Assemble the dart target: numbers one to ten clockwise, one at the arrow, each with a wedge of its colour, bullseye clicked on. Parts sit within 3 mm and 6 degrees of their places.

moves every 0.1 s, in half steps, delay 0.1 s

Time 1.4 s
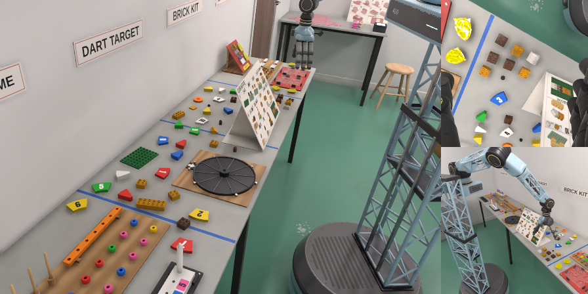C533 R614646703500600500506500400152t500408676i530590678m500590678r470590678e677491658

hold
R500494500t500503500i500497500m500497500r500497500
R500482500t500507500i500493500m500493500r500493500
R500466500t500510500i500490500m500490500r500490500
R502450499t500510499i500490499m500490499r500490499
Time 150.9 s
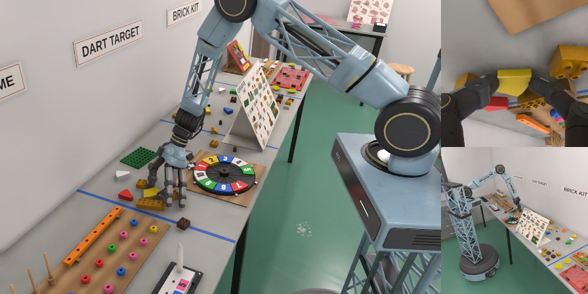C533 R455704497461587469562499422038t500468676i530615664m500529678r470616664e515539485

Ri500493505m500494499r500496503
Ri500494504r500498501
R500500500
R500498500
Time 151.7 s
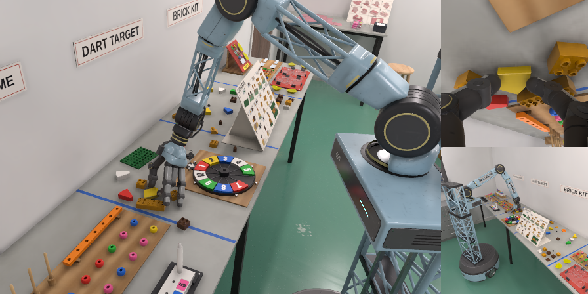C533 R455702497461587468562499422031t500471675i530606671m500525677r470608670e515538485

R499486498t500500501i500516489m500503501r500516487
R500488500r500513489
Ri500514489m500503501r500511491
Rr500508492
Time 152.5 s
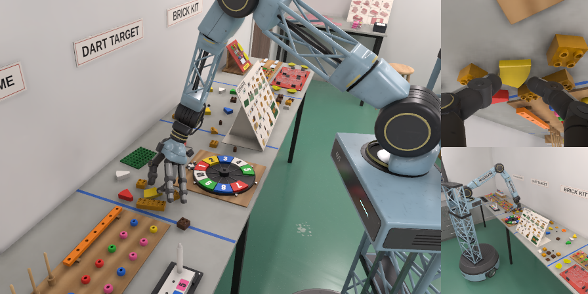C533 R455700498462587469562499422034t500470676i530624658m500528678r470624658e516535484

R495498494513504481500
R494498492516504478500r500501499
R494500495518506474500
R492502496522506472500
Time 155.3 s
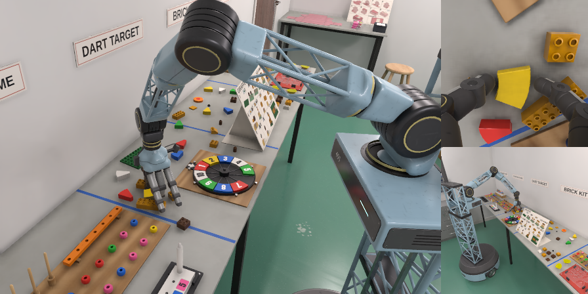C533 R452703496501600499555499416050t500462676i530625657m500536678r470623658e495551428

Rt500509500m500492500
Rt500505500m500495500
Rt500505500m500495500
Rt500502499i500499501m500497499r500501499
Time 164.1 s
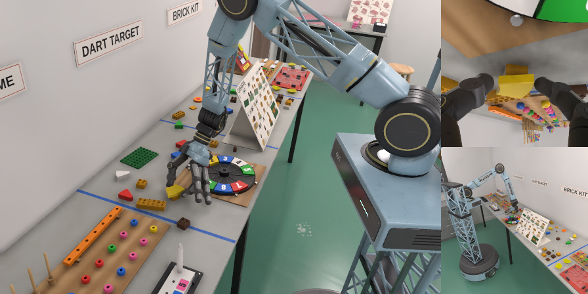C533 R474701496459580457571498429053t500461676i530622659m500537678r470624657e517537487

hold
hold
R500500500
hold
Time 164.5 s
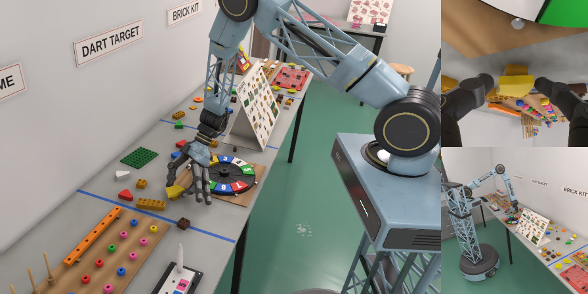C533 R474701496458579455571498430053t500461676i530622659m500537678r470624657e517538489

R502500499
R502502499t500503500i500502498m500497500
Rt500507500m500493500
Rt500510500m500490500
Rt500502499m500497499r500500501
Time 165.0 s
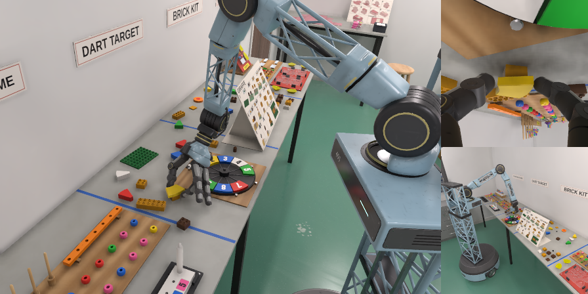C533 R474701496458579455571498430048t500463676i530622660m500534678r470624657e517538489

Rt500505499i500500499m500493498r500496504
Ri500496503m500493498r500493506
Rt500505499i500494505r500493506
Rt500505499i500496503r500492506
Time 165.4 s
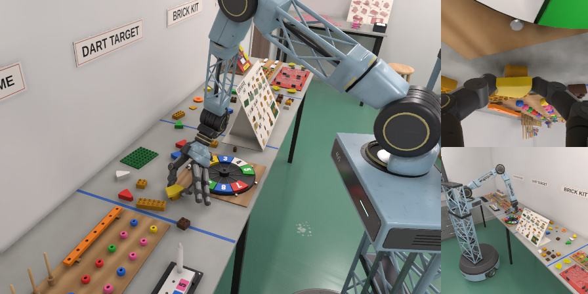C533 R474701496458579455571498430040t500467676i530618663m500530677r470621660e517538489

Ri500498502m500493499r500492506
Ri500498501r500492506
Ri500498501r500492505
R500498500i500499501r500493505
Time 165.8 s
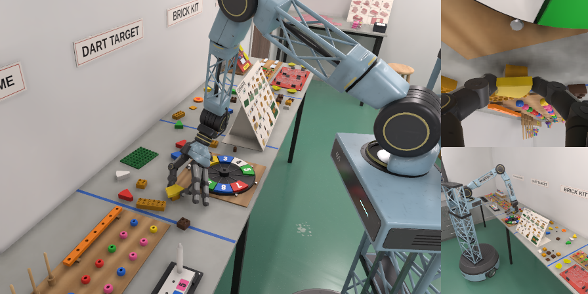C533 R474701496458579455571498430040t500467676i530612667m500530678r470612667e517538489

R500488500502498496500
R500476500505496494500r500495503
R497462500511490487500r500499500
R496454501513486481500
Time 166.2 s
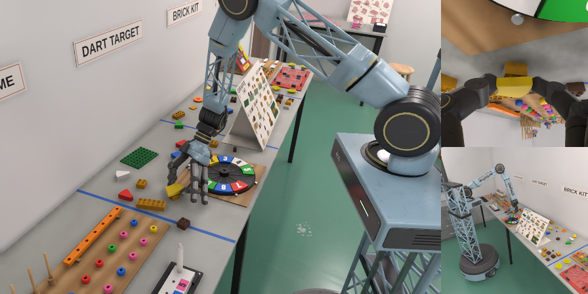C533 R474699496460580456572497431040t500467676i530609669m500530678r470605672e517536486

R489456508515482477500i500501499r500499500
R486466515519480476500r500497502
R485476521521480475500
R484482522521480475500m500493498r500497502
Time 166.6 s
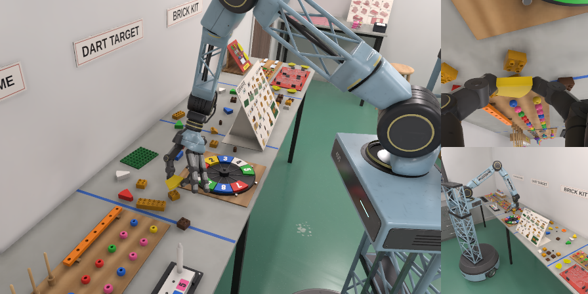C533 R473691498477589461579494439040t500467676i530608670m500530678r470603672e514529472

R483488525521480475500r500499500
R481490529524480475500
R481492529524480475500
R482494526525480477500r500499500
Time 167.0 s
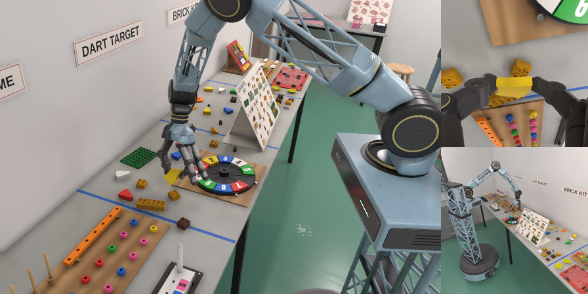C533 R470688503497596473585488449039t500467676i530606671m500530678r470601674e507532458

R481498529525480477500
R482500530523480478500
R482500530523480478500
R482500530526480478500
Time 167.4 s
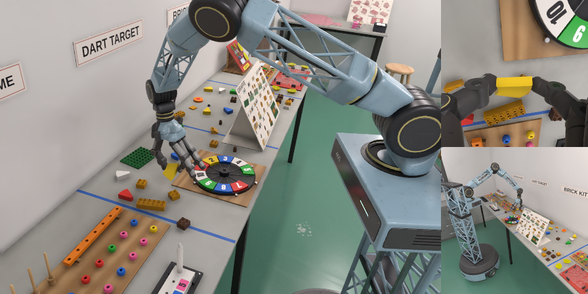C533 R467687509515598489589481458039t500467676i530606671m500530678r470600674e501540445

R481500529527480480500
R481502529527480480500
R482504530527480480500
R484504529527480480500
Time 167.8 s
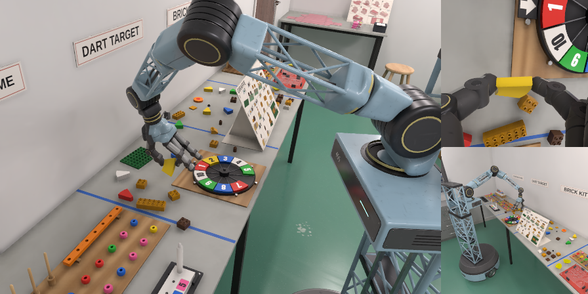C533 R463686516529595509591475467039t500467676i530606671m500530678r470600674e495551434

R485504526527480483500
R485504526527480483500
R486506528527478483500
R486508528530478483500
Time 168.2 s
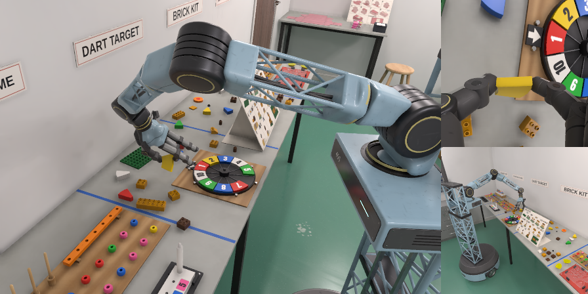C533 R460687522539587530591468474039t500467676i530606671m500530678r470600674e492563424

R486510525531480485500
R488512524528480484500
R488516524528480484500
R489520523529480486500
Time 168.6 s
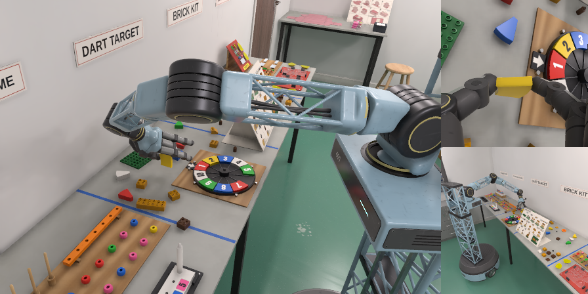C533 R457688528542575551591462481039t500467676i530606671m500530678r470600674e490578414

R493530515529480489500
R498536507526482488500
R500532503518486491500e511580457
R501524502512492496500e511562467
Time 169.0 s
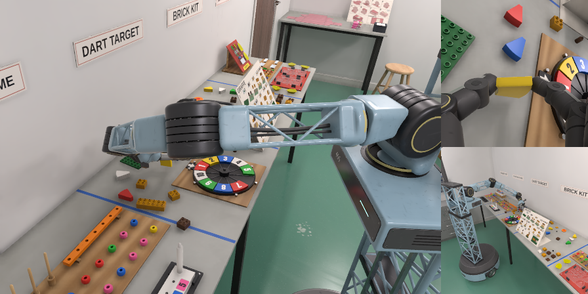C533 R456693531540560569589457485039t500467676i530606671m500530678r470600674e490595404

R501510502507496500500
R503504500
hold
hold
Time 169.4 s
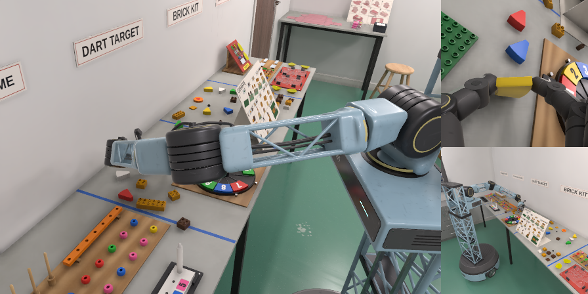C533 R455696532539554574589456486039t500467676i530606671m500530678r470600674e492603400

hold
R500502500
R500506500500502500500
R500508500
R500510500
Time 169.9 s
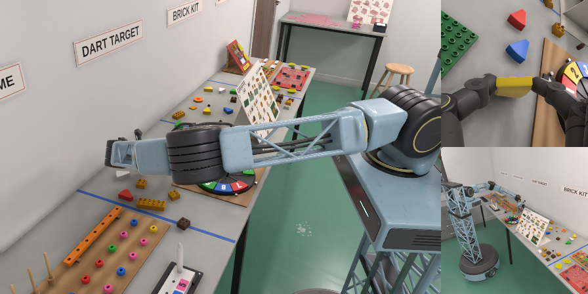C533 R456696532539555574589456486039t500467676i530606671m500530678r470600674e492604400

R500508500
R502508499
R500506500
R500500500
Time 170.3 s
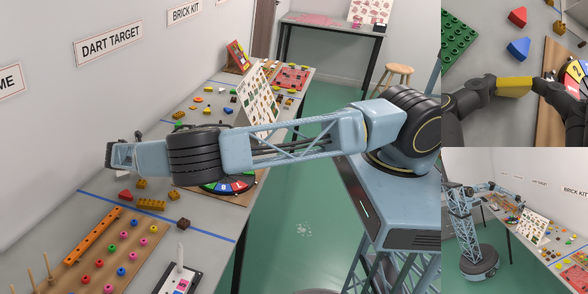C533 R456698532539554574589456485039t500467676i530606671m500530678r470600674e492605401

hold
hold
hold
hold
hold
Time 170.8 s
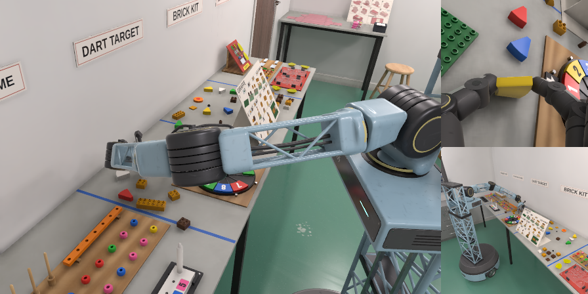C533 R456698532539554574589456485039t500467676i530606671m500530678r470600674e492605401

Rt500504499i500505497
Rt500502500i500502499m500497500
Rt500499500i500499500m500501500
Ri500498502
Rt500499500m500501500
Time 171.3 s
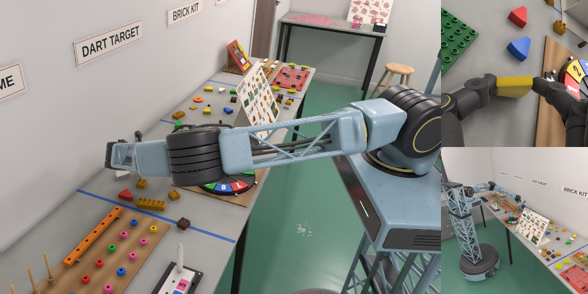C533 R456698532539554574589456485041t500467676i530606672m500531678r470600674e492605401

Rt500499500m500501500
Rt500498500i500501500m500502500
Rt500494500i500503499m500506500r500505498
Rt500493500i500510493m500506500r500514492
Rm500505500r500516490
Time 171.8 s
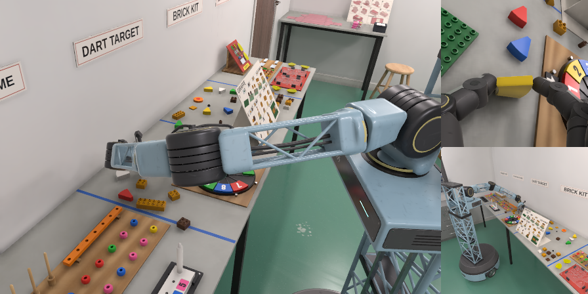C533 R456698532539555574589456485046t500464676i530607671m500534678r470601673e492605401

Ri500511492r500516489
Ri500507494r500512491
Ri500506495r500508493
Ri500505496
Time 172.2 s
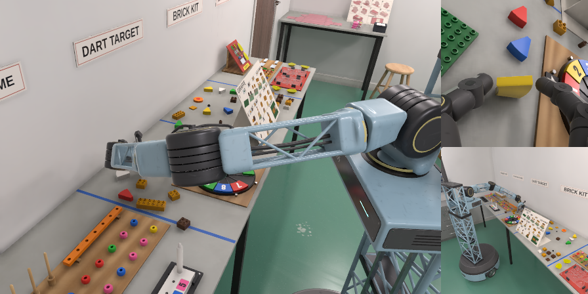C533 R456698532539555574589456485056t500459676i530618663m500539678r470620661e492605401

Rr500503498
Ri500505496
hold
hold
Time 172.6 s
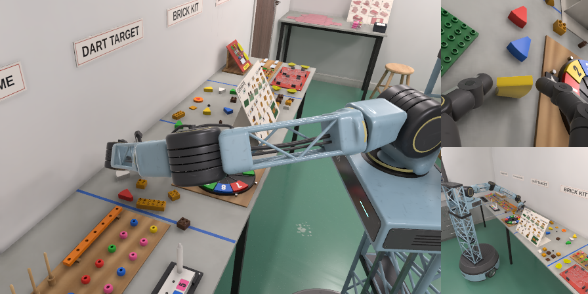C533 R456698532539555574589456485056t500459676i530622660m500539678r470624657e492605401

R500498500496502498500
R499498498489504498500
R498496501480508500500
R499496506472512503500
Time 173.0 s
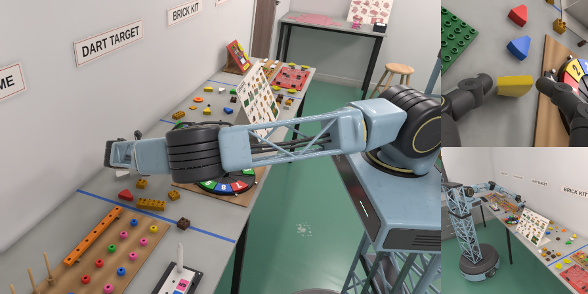C533 R455698531541556572588455485056t500459676i530625657m500539678r470625657e491603403

R499496506469516505500
R498496507469516505500
R499496506468516504500
R499496506466516505500
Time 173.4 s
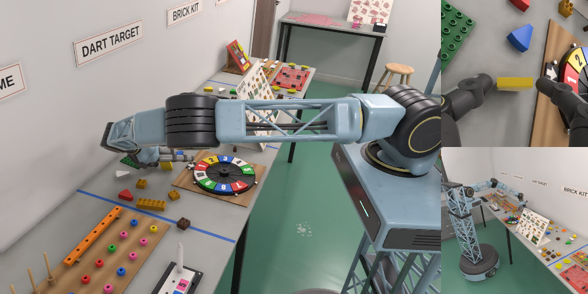C533 R455698532545570556588454486056t500459676i530625657m500539678r470625657e489592416

R499496506468518506500
R499496506468518506500
R499498506468516506500
R500498507466516505500
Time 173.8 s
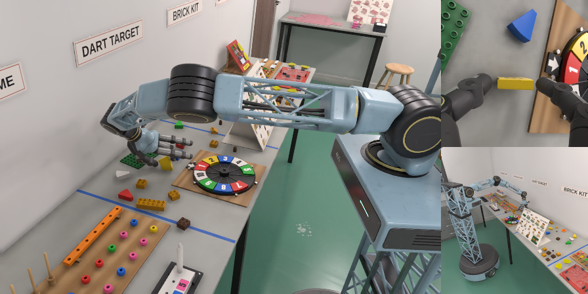C533 R455697532548581534588454486056t500459676i530625657m500539678r470624657e488583433

R500498507468516504500
R500498507468516504500
R500500507468516506500
R502500506468518506500
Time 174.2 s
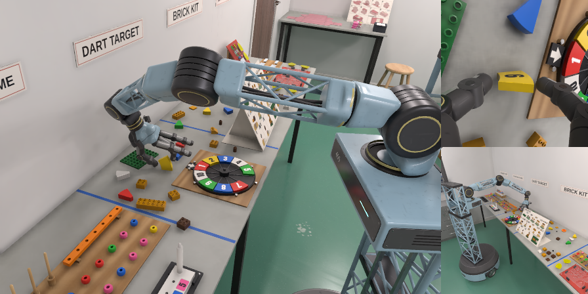C533 R455697533548587510588454486056t500459676i530625657m500539678r470624657e491581451

R503500508468518506500
R503500508466518505500
R500500507466516505500
R502502506466516505500
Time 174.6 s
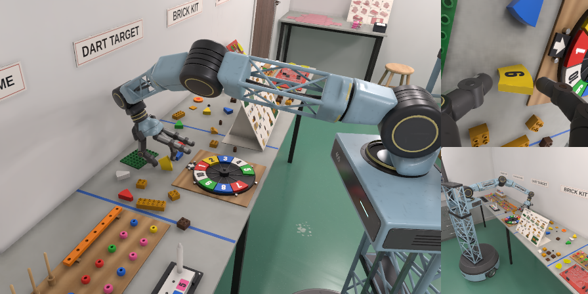C533 R455697534544589485588454486056t500459676i530625657m500539678r470624657e495582469

R502504506469516505500
R503502508469516505500
R504502505475514503500
R502502503482510503500
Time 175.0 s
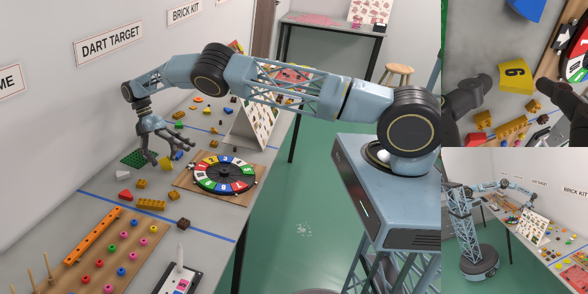C533 R455697535538585463588454486056t500459676i530625657m500539678r470624657e501589485

R502502499
hold
hold
hold
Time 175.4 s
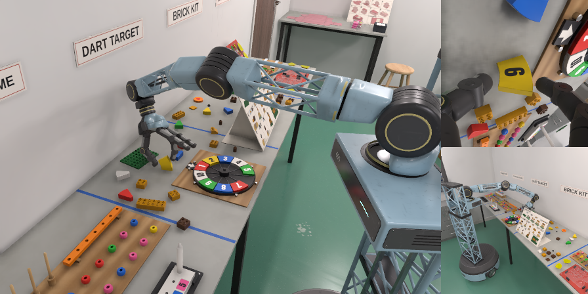C533 R456697535535582455588454486056t500459676i530625657m500539678r470624657e504593490

R504500502
R504498502t500502500m500498500
Rt500505500m500495500
Rt500509500m500491500
Rt500511500m500489500
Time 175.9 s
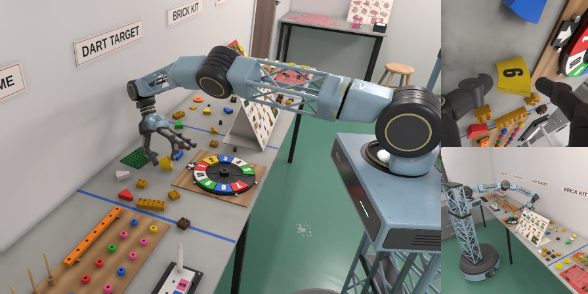C533 R456697535535582455588454486054t500460676i530625657m500537678r470624657e504592490

Rt500502499m500497499
Rt500504499i500496504m500493498r500495504
Ri500493506m500493498r500493506
Rt500505499i500493506r500493506
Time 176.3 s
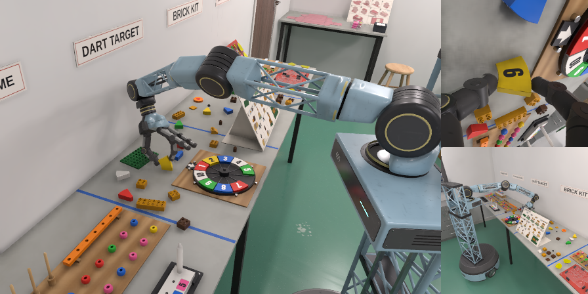C533 R456697535535582455588454486041t500466676i530624658m500531678r470624658e504592490

Ri500492506r500492506
Rt500505499i500492506m500494499r500492506
Ri500492506r500492506
Ri500492505r500492505
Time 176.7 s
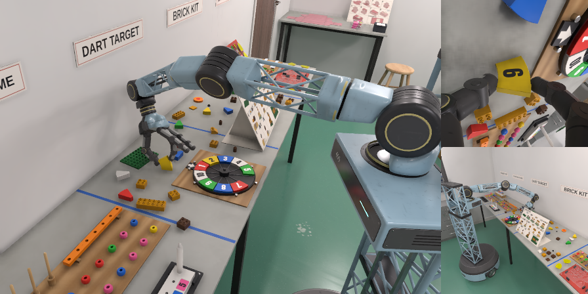C533 R456697535535582455588454486040t500467676i530615665m500530678r470614665e504592490

R500498497503500500500m500493498r500493504
R498496494509500498500
R497494490516498495500i500495503r500495503
R497494485522498496500i500494503r500495503
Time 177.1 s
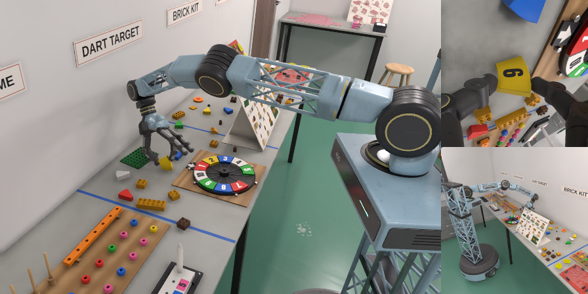C533 R456697535535583457588455485040t500467676i530606670m500530678r470605671e503590489

R497494485526498495500
R498494484529498496500
R495498484532496496500
R496500481535496497500
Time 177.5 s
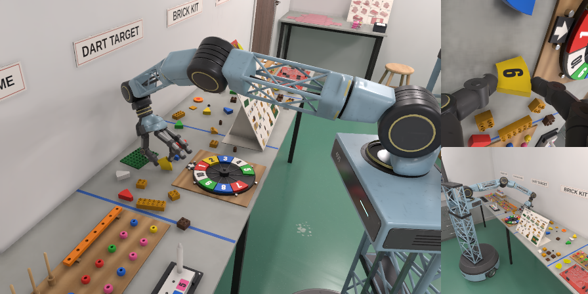C533 R456696532538588471587455478040t500467676i530600673m500530678r470601674e498582476

R496500481536496496500
R497502480538496494500
R496504481538496494500
R497506480539496496500
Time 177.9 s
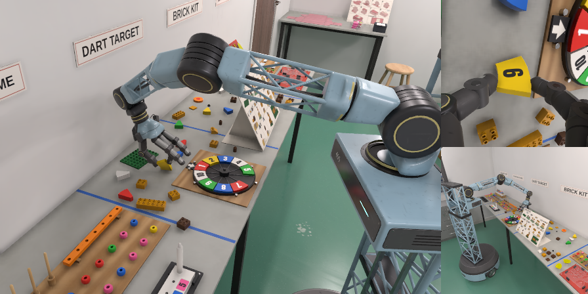C533 R455696529541591494586459470040t500467676i530600673m500530678r470601674e493576458

R499506481539496496500
R497506482538496497500
R497508482535496497500
R499510486535498497500
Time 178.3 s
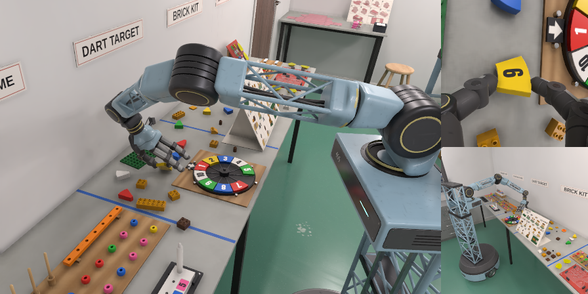C533 R454697526543589518586466462040t500467676i530600673m500530678r470601674e489577438

R499510486532498496500e497552408
R496508488530496498500e500562408
R499508488526496498500e503566416
R501508492523498498500
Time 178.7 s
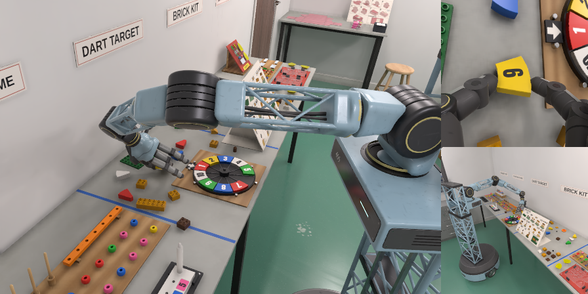C533 R454699524544582538586474457040t500467676i530600673m500530678r470601674e488586420

R501508494516500498500
R499502498509500498500e503528478
hold
hold
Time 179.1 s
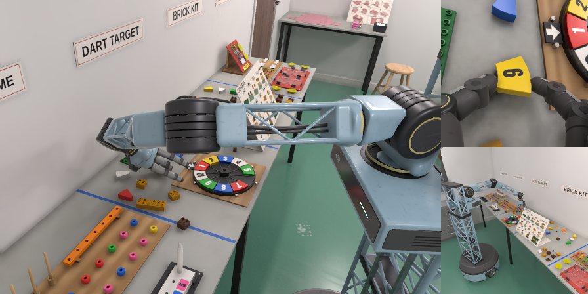C533 R454700523544576547586478454040t500467676i530600673m500530678r470601674e489594411

hold
hold
R502504499
R500506497e503516490
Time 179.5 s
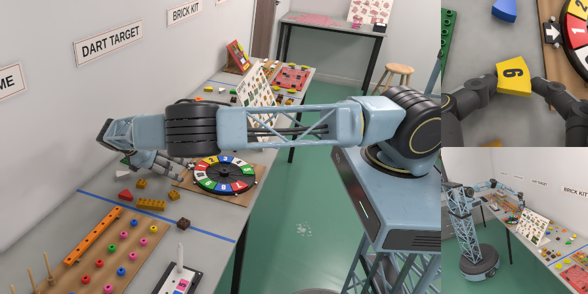C533 R454700523544576547586478455040t500467676i530600673m500530678r470601674e489595410

R500508497e503526488
R500506497e503524488
R499506498
R499508498
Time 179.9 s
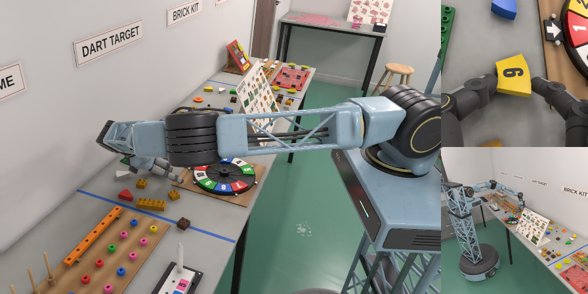C533 R454701522544576547586478455040t500467676i530600673m500530678r470601674e490599409

hold
R500500500
hold
hold
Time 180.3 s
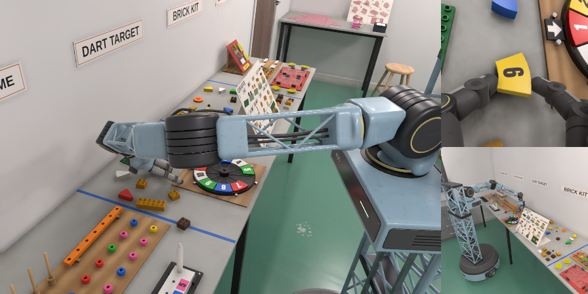C533 R453702522544576547586478454040t500467675i530600673m500530678r470601674e490600408

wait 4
Rt500502500m500497500
Rt500499500m500500501
Rm500501500
Rt500499500
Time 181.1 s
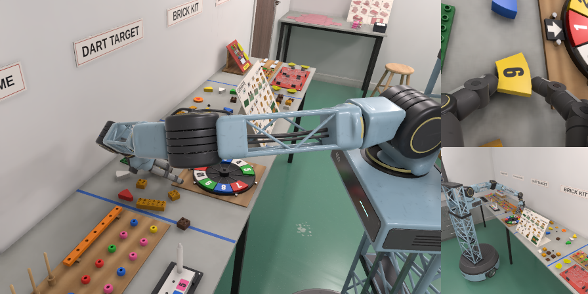C533 R453702522544576547586478455041t500467675i530600673m500531678r470601674e490600409

R501500502t500498500m500501499
Rt500497500
Rt500493500i500503498m500506500r500503498
Rt500492500i500513492r500513492
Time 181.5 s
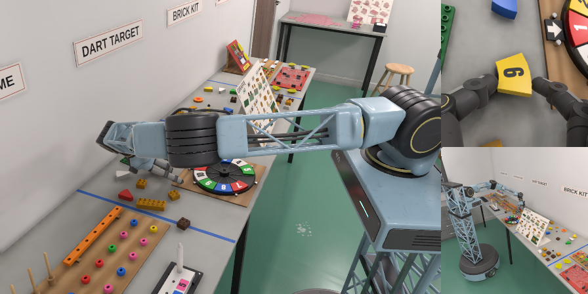C533 R454702522544576547586478455043t500466675i530600673m500533678r470601674e490600409

Rt500491500i500516490r500516490
Rt500492501i500514491r500516489
R500496500t500493501i500511492r500512491
R500488500i500509493r500508493
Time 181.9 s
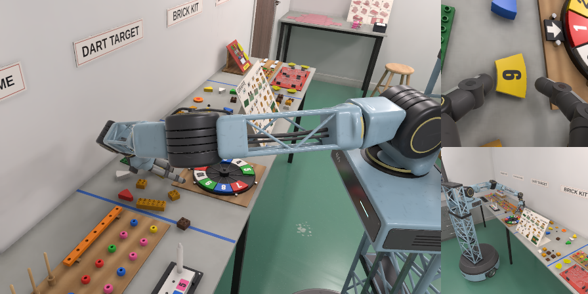C533 R454701522544576547586478455054t500460675i530615665m500538678r470615665e490599409

R500482500r500505495
R500482500498500501500t500502500i500504497
R501484502497500502500t500504500r500502498
R501486502495498506500
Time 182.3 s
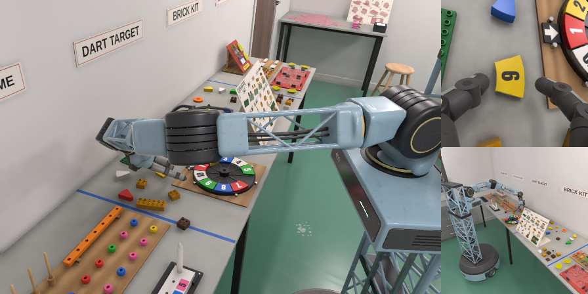C533 R454699522544577547586478455059t500455676i530624658m500538678r470623658e490597408

R501486502492498509500t500503500
R503486500490498510500
R504486505487498512500
R504488505485500513500
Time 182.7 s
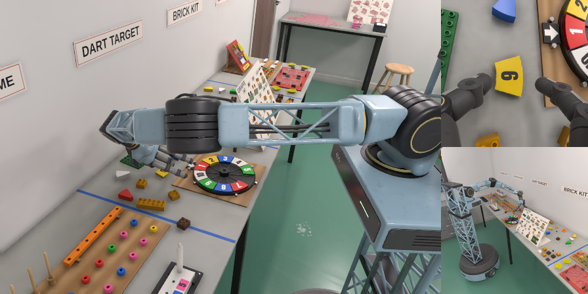C533 R454696522539581544588481457056t500459676i530625657m500538678r470624657e490590409

R504486505483500517500
R504486505480498520500
R504486505477496519500
R505488506477498519500
